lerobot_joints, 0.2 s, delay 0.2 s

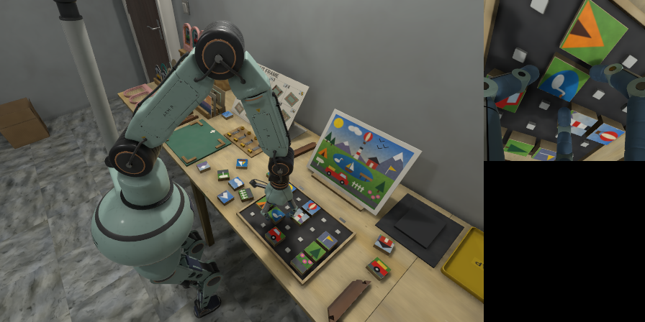R joints 33 34 122 11 19 -49, 329 -231 45, 0 0 -100, 100 10 0, 66, tips 0 -41 146, 35 20 147, -36 21 147. Torso joints 295. Base. Camera -41 -633 805, 37 63 -69, 85 -53 -4
{"j1.pos": 33.3, "j2.pos": 33.5, "j3.pos": 121.6, "j4.pos": 10.7, "j5.pos": 19.3, "j6.pos": -48.8, "grip.pos": 46, "thumb_x.pos": 0.0, "thumb_y.pos": -40.7, "thumb_z.pos": 146.3, "index_x.pos": 35.5, "index_y.pos": 20.4, "index_z.pos": 146.8, "middle_x.pos": -35.6, "middle_y.pos": 20.5, "middle_z.pos": 146.9, "t1.pos": 294.9, "forward.pos": 0.0, "left.pos": 0.0, "turn_left.pos": 0.0}

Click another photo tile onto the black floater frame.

{"j1.pos": 28.4, "j2.pos": 29.6, "j3.pos": 123.9, "j4.pos": 9.0, "j5.pos": 20.8, "j6.pos": -47.1, "grip.pos": 49, "thumb_x.pos": 0.0, "thumb_y.pos": -42.7, "thumb_z.pos": 146.3, "index_x.pos": 37.5, "index_y.pos": 21.4, "index_z.pos": 146.8, "middle_x.pos": -37.6, "middle_y.pos": 21.5, "middle_z.pos": 146.9, "t1.pos": 294.9, "forward.pos": 0.0, "left.pos": 0.1, "turn_left.pos": 0.0}
